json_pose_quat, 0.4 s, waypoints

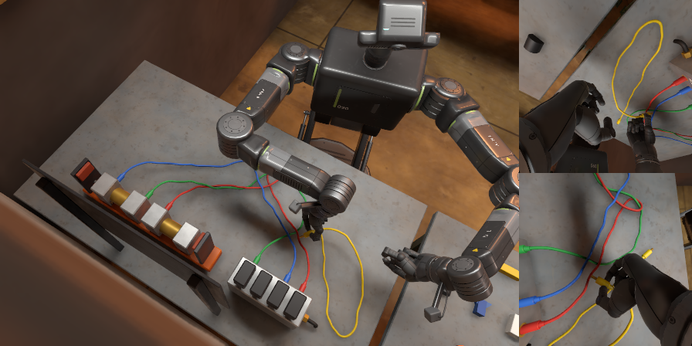R 511 -35 910, 55 22 -80, -66 -48 -58, 3, tips 20 34 106, 18 57 107, 7 45 63, -10 43 56, -22 42 51. L 537 140 1001, -36 -86 -35, -3 -36 93, 14, tips 17 -26 107, 18 -68 108, 6 -43 74, -10 -41 66, -21 -39 60. Base. Camera 855 -111 1943, -43 -11 -90, -29 96 2
{"right": {"position": [0.511, -0.035, 0.910], "rotation": [0.240, -0.837, 0.450, -0.200], "gripper": 0.003, "thumb": [0.020, 0.034, 0.106], "index": [0.018, 0.057, 0.107], "middle": [0.007, 0.045, 0.063], "ring": [-0.010, 0.043, 0.056], "little": [-0.022, 0.042, 0.051]}, "left": {"position": [0.537, 0.140, 1.001], "rotation": [0.553, 0.813, -0.118, -0.143], "gripper": 0.014, "thumb": [0.017, -0.026, 0.107], "index": [0.018, -0.068, 0.108], "middle": [0.006, -0.043, 0.074], "ring": [-0.010, -0.041, 0.066], "little": [-0.021, -0.039, 0.060]}, "base": [0.000, 0.000, 0.000]}

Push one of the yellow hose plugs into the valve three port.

{"right": {"position": [0.527, -0.057, 0.917], "rotation": [0.164, -0.904, 0.329, -0.218], "gripper": 0.000, "thumb": [0.019, 0.045, 0.100], "index": [0.020, 0.047, 0.101], "ring": [-0.011, 0.043, 0.056]}, "left": {"middle": [0.006, -0.044, 0.073]}}
